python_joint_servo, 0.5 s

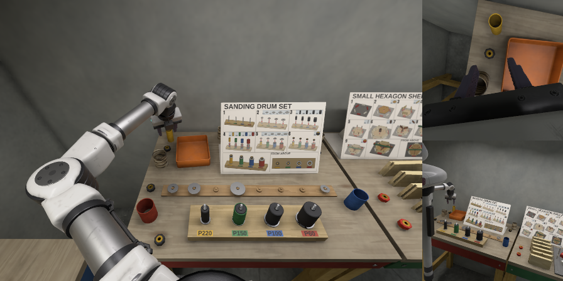R joints -57 92 88 84 106 79 -53, 879 188 142, 34 16 -93, 42 -91 0, 53. Torso joints 675. Base. Head 0 41. Camera 254 0 634, 75 0 -66, 0 -100 0
arm.servo_j([-0.995, 1.609, 1.528, 1.458, 1.842, 1.375, -0.918])
arm.gripper.move(0.053)
torso.move(0.675)
base.move(0.000, 0.000, 0.000)
head.move(-0.001, 0.720)

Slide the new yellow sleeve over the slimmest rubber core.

arm.servo_j([-0.683, 1.579, 1.551, 0.881, 1.856, 1.311, -0.832])
head.move(-0.002, 0.720)
